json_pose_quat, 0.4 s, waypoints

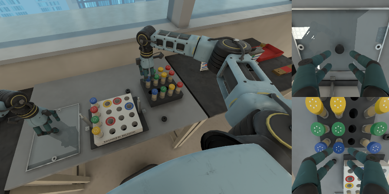R 554 -257 148, 0 0 -100, -99 13 0, 34, tips 19 -25 131, 19 25 131, -19 25 131, -19 -25 131. L 523 270 68, 0 0 -100, 99 -15 0, 43, tips 19 29 131, 19 -30 131, -19 -30 131, -19 30 131. Base. Camera 120 -34 609, 53 -27 -81, -45 -89 0
{"right": {"position": [0.554, -0.257, 0.148], "rotation": [0.001, -0.661, 0.750, 0.002], "gripper": 0.034, "thumb": [0.019, -0.025, 0.131], "index": [0.019, 0.025, 0.131], "middle": [-0.019, 0.025, 0.131], "ring": [-0.019, -0.025, 0.131]}, "left": {"position": [0.523, 0.270, 0.068], "rotation": [0.001, 0.757, 0.654, -0.001], "gripper": 0.043, "thumb": [0.019, 0.029, 0.131], "index": [0.019, -0.030, 0.131], "middle": [-0.019, -0.030, 0.131], "ring": [-0.019, 0.030, 0.131]}, "base": [0.000, 0.000, 0.000]}

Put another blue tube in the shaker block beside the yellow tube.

{"right": {"position": [0.557, -0.270, 0.148], "rotation": [0.000, -0.661, 0.751, -0.001], "gripper": 0.033, "thumb": [0.019, -0.025, 0.132], "ring": [-0.019, -0.025, 0.132]}, "left": {"position": [0.524, 0.270, 0.068], "thumb": [0.019, 0.030, 0.131], "ring": [-0.019, 0.029, 0.132]}}
